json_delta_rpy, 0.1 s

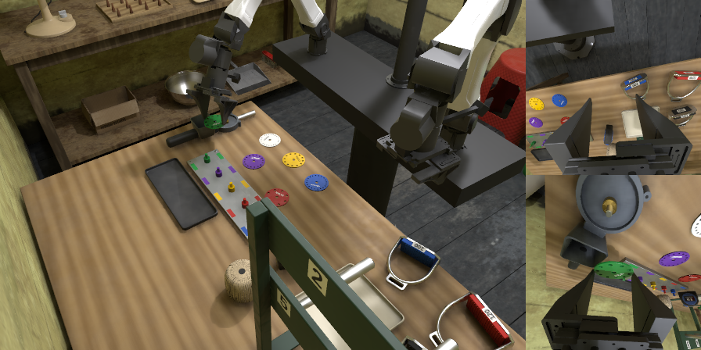R 526 -152 80, 47 29 -83, -53 85 -1, 64. L 289 414 210, -4 -1 -100, 5 100 -2, 75. Camera 901 828 823, -35 -64 -68, -87 50 -3

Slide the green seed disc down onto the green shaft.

{"right": {"position": {"x": 6.2, "y": 5.2, "z": 0.8}, "rotation": {"roll": 0.1, "pitch": -0.2, "yaw": -4.2}, "grip": 0.72}}
